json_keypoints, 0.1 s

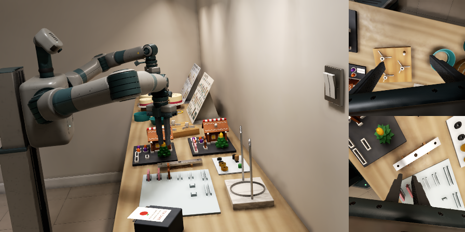R 538 -199 134, 0 0 -100, 75 -66 0, 26. L 553 451 226, 0 0 -100, -28 96 0, 128. Base. Camera 411 -1873 643, 10 97 -23, 99 -13 -8
{"right": {"points": [537.0, -198.8, 253.7, 520.1, -183.3, 133.6, 554.9, -213.7, 133.7]}, "left": {"points": [553.1, 451.3, 345.6, 532.2, 522.0, 225.3, 573.4, 379.8, 225.8]}, "base": [0.0, 0.0, 0.000]}

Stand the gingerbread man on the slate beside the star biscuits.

{"right": {"points": [537.3, -232.1, 247.9, 517.1, -221.1, 127.9, 557.2, -244.4, 128.0]}, "left": {"points": [553.3, 451.0, 345.7, 532.4, 521.8, 225.5, 573.5, 379.6, 225.8]}, "base": [0.0, 0.1, 0.001]}
